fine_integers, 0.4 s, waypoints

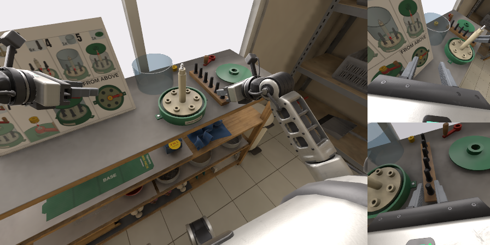R 489 -350 50, 79 10 -60, 13 -99 0, 28. L 533 83 156, 52 -63 -57, -77 -64 0, 52. Base. Head -23 49. Camera 112 -30 414, 60 -25 -76, -39 -92 0
48895,-35007,5038,-27538,-1859,-13806,2792,53251,8287,15555,22485,-10524,11671,5171,0,0,0,-3957,8580

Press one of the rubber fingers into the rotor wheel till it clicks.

48865,-35021,5042,-27448,-1825,-13814,0,53251,8289,15550,22485,-10523,11670,5171,-21,1,1,-3957,8580
